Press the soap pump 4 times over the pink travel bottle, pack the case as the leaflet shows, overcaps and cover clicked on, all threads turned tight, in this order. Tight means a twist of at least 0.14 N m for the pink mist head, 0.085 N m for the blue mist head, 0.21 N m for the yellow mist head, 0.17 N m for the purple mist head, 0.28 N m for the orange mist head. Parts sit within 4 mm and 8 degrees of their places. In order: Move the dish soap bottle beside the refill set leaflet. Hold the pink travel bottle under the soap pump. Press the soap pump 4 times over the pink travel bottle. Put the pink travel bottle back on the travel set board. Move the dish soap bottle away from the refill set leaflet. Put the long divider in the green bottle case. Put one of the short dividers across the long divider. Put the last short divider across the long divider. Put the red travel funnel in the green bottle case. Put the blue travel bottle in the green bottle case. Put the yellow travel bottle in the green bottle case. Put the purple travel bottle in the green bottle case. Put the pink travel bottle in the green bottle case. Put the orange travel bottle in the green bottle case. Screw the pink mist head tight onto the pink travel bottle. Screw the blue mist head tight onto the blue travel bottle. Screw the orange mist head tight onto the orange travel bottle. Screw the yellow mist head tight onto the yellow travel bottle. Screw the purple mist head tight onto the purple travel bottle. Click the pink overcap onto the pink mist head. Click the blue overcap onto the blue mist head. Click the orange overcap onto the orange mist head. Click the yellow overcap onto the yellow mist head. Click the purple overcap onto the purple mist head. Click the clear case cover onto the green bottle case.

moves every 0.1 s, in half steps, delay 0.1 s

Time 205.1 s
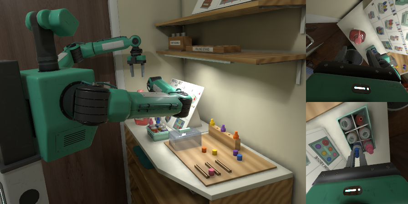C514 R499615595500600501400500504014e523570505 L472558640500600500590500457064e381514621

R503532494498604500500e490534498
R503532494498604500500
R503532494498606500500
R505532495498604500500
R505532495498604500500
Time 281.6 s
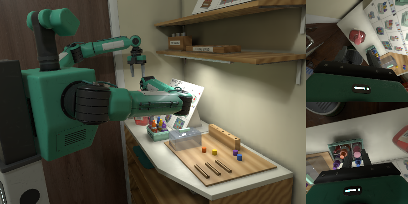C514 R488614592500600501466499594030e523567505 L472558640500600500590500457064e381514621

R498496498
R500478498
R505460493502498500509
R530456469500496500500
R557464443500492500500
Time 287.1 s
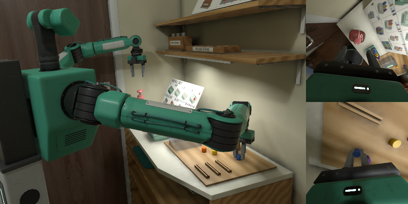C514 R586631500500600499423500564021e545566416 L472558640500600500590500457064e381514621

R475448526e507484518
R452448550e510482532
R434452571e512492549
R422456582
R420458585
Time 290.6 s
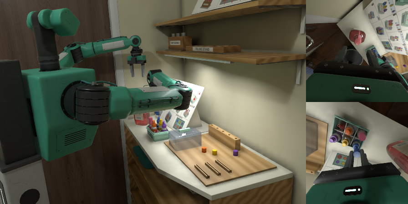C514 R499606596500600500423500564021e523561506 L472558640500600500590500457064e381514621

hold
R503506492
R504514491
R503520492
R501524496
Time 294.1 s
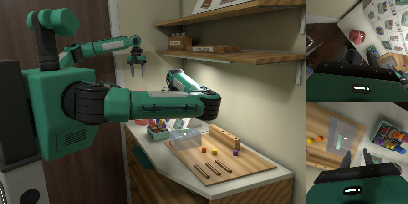C514 R529603555500600500423500564039e546562463 L472558640500600500590500457064e381514621

R574518393
R572522393
R571524399
R560536413
R545548433
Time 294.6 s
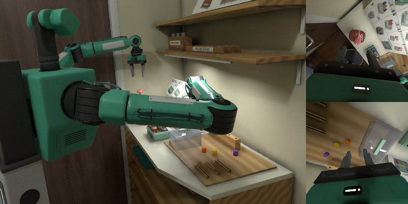C514 R549611527500600500423500564039e548563434 L472558640500600500590500457064e381514621

R525548462
R509538485
R500520498
R498504500
hold
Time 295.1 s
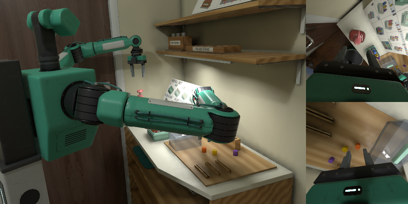C514 R553619523500600499423501564039e547566429 L472558640500600500590500457064e381514621

hold
hold
hold
hold
hold
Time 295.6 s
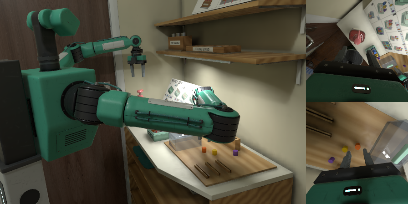C514 R553619522500600499423501564039e547566429 L472558640500600500590500457064e381514621

hold
R496498501
hold
hold
hold
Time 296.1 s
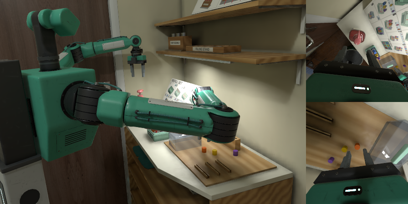C514 R553619523500600499423501564039e547566429 L472558640500600500590500457064e381514621

R496516501
R494536501
R496546501500500502500
R498546502
R496538499502500500500
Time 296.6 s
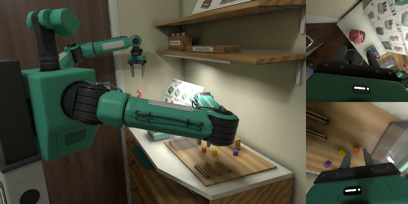C514 R552629523499600499423500564039e546570430 L472558640500600500590500457064e381514621

R496526497
R498512498
hold
hold
R498498500500500500461
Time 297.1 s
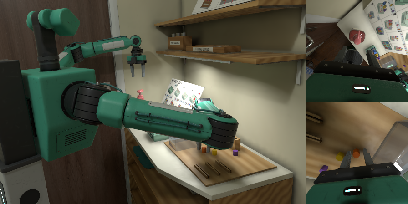C514 R552632523499600500423499564039e546571430 L472558640500600500590500457064e381514621

hold
hold
hold
hold
hold
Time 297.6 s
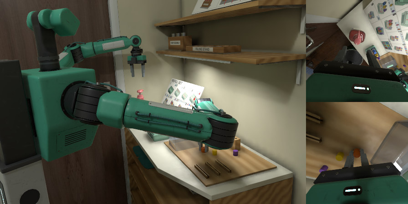C514 R552633523499600500423499564021e546571430 L472558640500600500590500457064e381514621

R498478500
R498454500
R495426503e507470505
R486408512e509464518
R461414538
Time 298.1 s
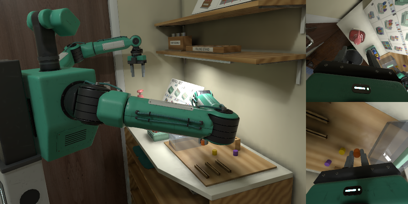C514 R551618524499600500423499564021e547565430 L472558640500600500590500457064e381514621

R436432564
R421452579
R413464586
R411474586
R411480586
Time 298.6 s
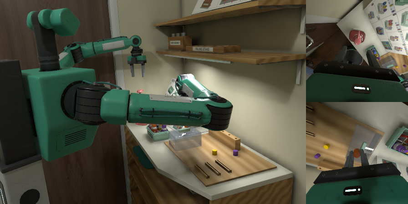C514 R530605545499600500423500564021e547563454 L472558640500600500590500457064e381514621

R411490588
R409496589500500498500
R411500588
R414504584
R419506577
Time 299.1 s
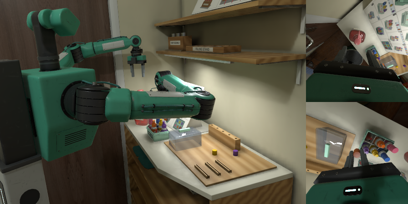C514 R505605570500600499423501564021e538564484 L472558640500600500590500457064e381514621

R431506567
R451506548
R468504529
R484500511
hold
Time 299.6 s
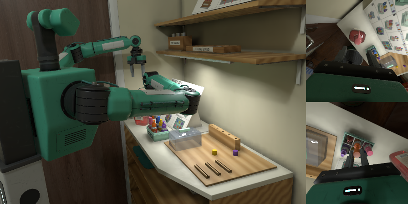C514 R493606582500600499423500564021e530564497 L472558640500600500590500457064e381514621

hold
hold
hold
hold
hold
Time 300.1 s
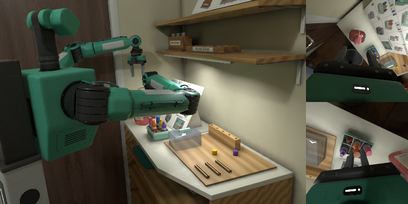C514 R493606582500600499423500564021e530564497 L472558640500600500590500457064e381514621

hold
hold
R503498494
hold
hold
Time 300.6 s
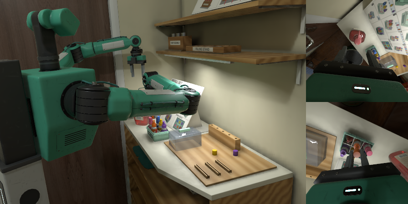C514 R493606582500600499423500564021e530564497 L472558640500600500590500457064e381514621

hold
R497506495
R497512493
R499518494
R501522496
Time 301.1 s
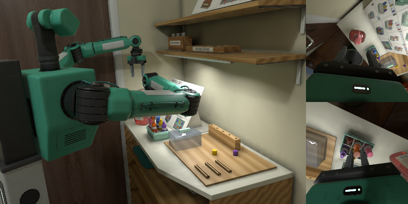C514 R493609581500600499423500564021e530566496 L472558640500600500590500457064e381514621

R501524496
R500524498
R501526496
R501528494
R501522494
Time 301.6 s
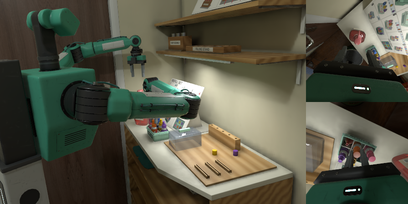C514 R493614581500600500423500564021e530568495 L472558640500600500590500457064e381514621

hold
R503522496
hold
hold
R496506499
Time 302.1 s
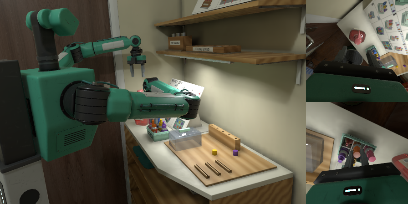C514 R493614581500600500423500564021e530569495 L472558640500600500590500457064e381514621

R491494504
R491494504500500500500
R496496499502500500510
hold
R501498496500500500500
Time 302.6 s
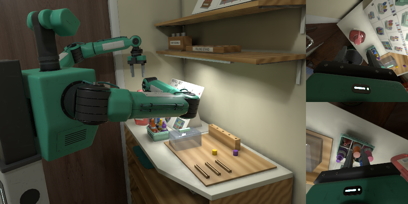C514 R492614582500600500423500564031e529568497 L472558640500600500590500457064e381514621

hold
R498496498
R498480498
R503462494500500500508
R523454476
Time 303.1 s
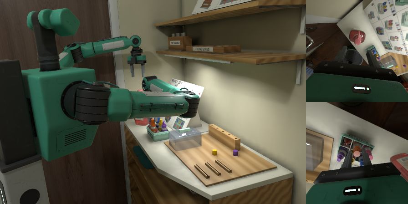C514 R492610582500600499423500564039e530566497 L472558640500600500590500457064e381514621

R545456455
R567474435
R581494421
R587502414
R587502414
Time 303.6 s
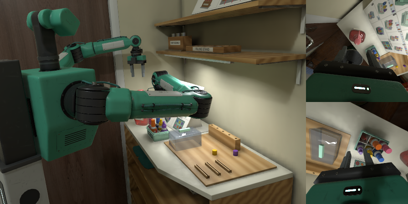C514 R511605564500600500423500564039e541564477 L472558640500600500590500457064e381514621

R584502416
R584502416
R587504414
R586508416
R586510416
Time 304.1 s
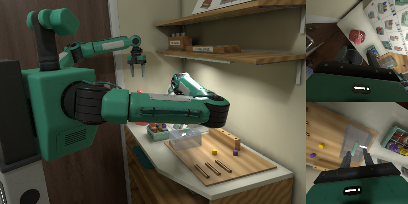C514 R535606542500600500423500564039e548563449 L472558640500600500590500457064e381514621

R584514416
R584522418
R581530421
R570534429
R557532443
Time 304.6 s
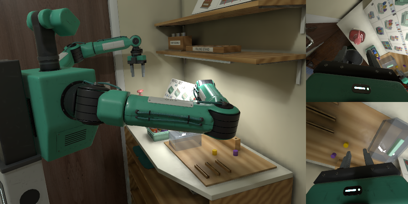C514 R558613520500600500423500564039e547564427 L472558640500600500590500457064e381514621

R537530462
R518526481
R503516492
hold
hold
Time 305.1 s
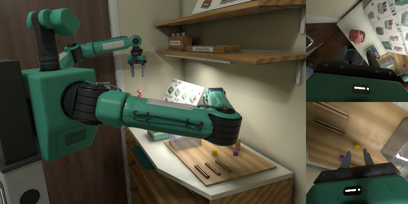C514 R563619515500600500423500564039e546565422 L472558640500600500590500457064e381514621

R498496500
hold
hold
hold
hold
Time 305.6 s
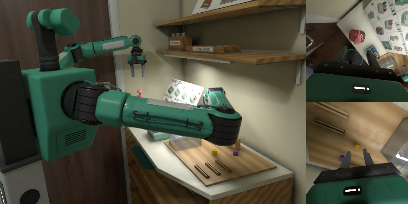C514 R563619515500600500423500564039e546565422 L472558640500600500590500457064e381514621

hold
R495498503
Re503494509
hold
hold
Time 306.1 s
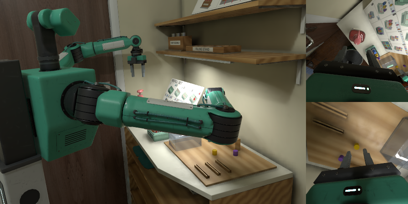C514 R563619515500600500423500564039e546564423 L472558640500600500590500457064e381514621

hold
R498516498
R496534497
R496546499
R498546500
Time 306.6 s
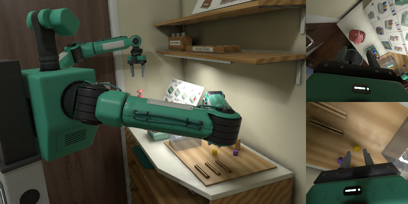C514 R563626515500600500423500564039e546566423 L472558640500600500590500457064e381514621

R498538500
R498526500
R498512500
hold
hold
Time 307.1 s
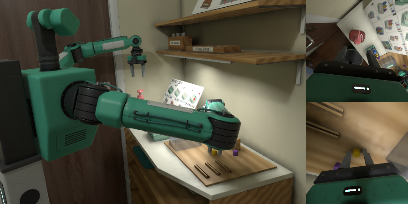C514 R563632515500600500423500564039e546569423 L472558640500600500590500457064e381514621

R496496499500500500461
hold
R498498500
hold
hold
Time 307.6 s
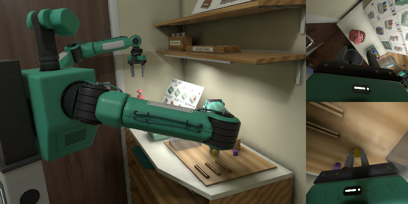C514 R563632515500600500423500564021e546569423 L472558640500600500590500457064e381514621

hold
R498478500
R495454503
R482430519
R464418540
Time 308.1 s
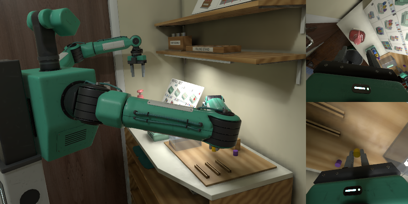C514 R561624517500600500423500564021e546566424 L472558639500600500590500457064e381514621

R442426565
R428440583
R422448592
R420454593e500490602
R418464595e495486609
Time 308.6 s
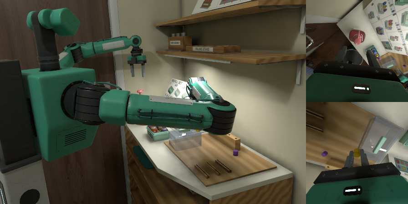C514 R543607539500600499423500564021e548563446 L472558640500600500590500457064e381514621

R416474595e486494609
R416482597
R416490597
R416498597
R418504595
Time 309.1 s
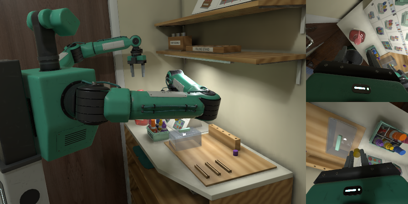C514 R519604566500600499423500564021e541562476 L472558640500600500590500457064e381514621

R423506588
R434508575
R452506554
R470504533
R485500514
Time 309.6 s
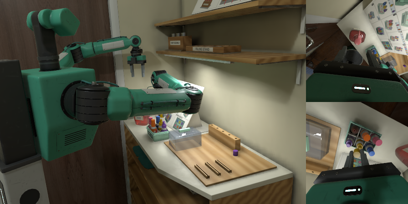C514 R503606585500600499423500564021e531562496 L472558640500600500590500457064e381514621

hold
R500498498
hold
hold
hold
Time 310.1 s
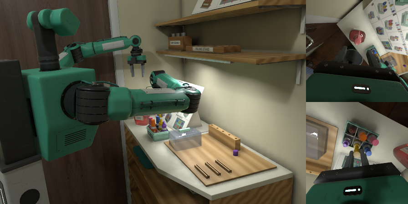C514 R503606585500600499423500564021e531562497 L472558640500600500590500457064e381514621

hold
hold
hold
R501498494
hold
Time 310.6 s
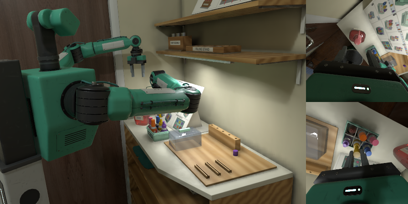C514 R503606585500600499423500564021e531562496 L472558640500600500590500457064e381514621

hold
hold
R499506496
R499512494
R499518496
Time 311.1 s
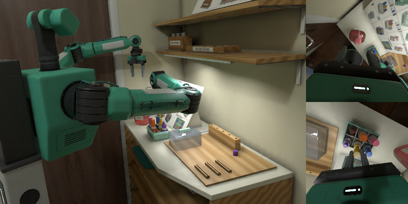C514 R503607585500600499423500564021e531563496 L472558640500600500590500457064e381514621

R500522498
R500524498
R501524496
R501526494
R501528494
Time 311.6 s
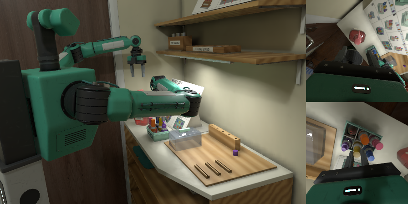C514 R503614584500600500423500564021e531566495 L472558640500600500590500457064e381514621

R501522496
hold
hold
hold
R498506502
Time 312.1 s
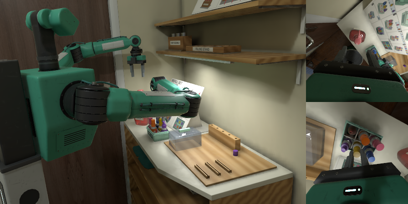C514 R503614585499600500423500564021e531567495 L472558640500600500590500457064e381514621

R495496507
R494494509
R493494507
R496494501
hold
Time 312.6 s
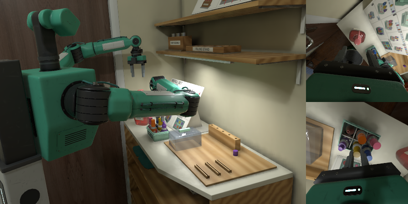C514 R502613587500600499423500564021e529566497 L472558640500600500590500457064e381514621

hold
hold
R501498494
R502498490502500498500
R502500490
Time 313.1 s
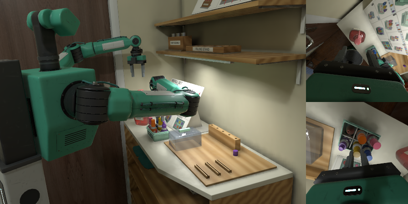C514 R503613586500600500423500564021e530566496 L472558640500600500590500457064e381514621

R501500494500500500510
R500500498500500500509
hold
hold
R498496498
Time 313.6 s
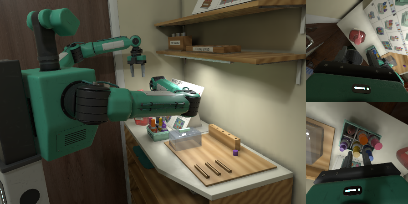C514 R503614586500600500423500564030e530566496 L472558640500600500590500457064e381514621

R498480498
R503464492500500500509
R525462474
R552470450
R573480432
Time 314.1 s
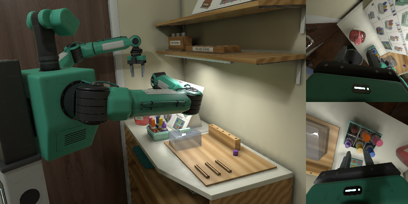C514 R508607581501600500423500564039e534563491 L472558640500600500590500457064e381514621

R584488420
R588494416
R588496418
R586498420
R586502418
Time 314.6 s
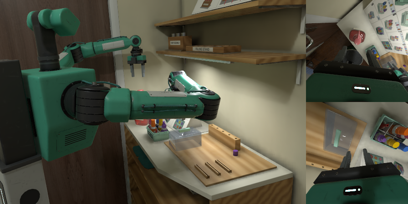C514 R532605559501600501423500564039e545562466 L472558640500600500590500457064e381514621

R586506418
R588508418
R586512420
R586516420
R586520420
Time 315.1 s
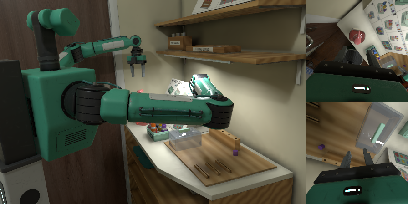C514 R557608537500600501423500564039e548562443 L472558640500600500590500457064e381514621

R586522420
R584524420
R581522423500500500500
R573520432
R561520442
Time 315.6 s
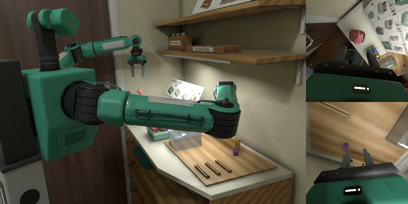C514 R580615516500600500423500564039e547562427 L472558640500600500590500457064e381514621

R539520462
R518520481
R505512493
hold
hold
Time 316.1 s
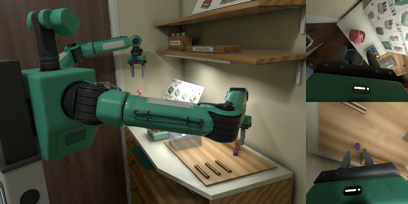C514 R586620510500600500423500564039e547563425 L472558640500600500590500457064e381514621

hold
hold
hold
hold
hold
